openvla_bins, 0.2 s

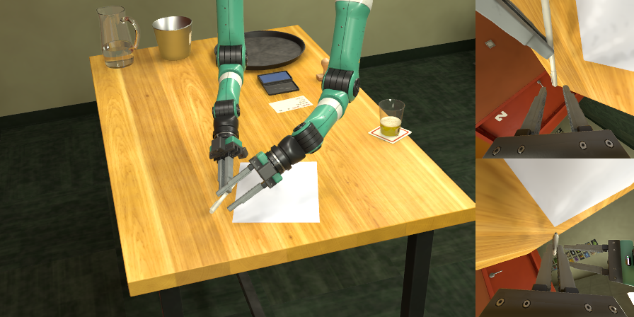R -32 77 1653, 0 84 -54, 78 -34 -53, 8. L -27 98 1571, -80 60 -1, 60 79 13, 34. Base. Camera 994, -6 -85 -53

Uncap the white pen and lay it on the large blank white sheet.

128 128 128 128 128 128 0 118 135 132 128 128 128 107 128 128 128
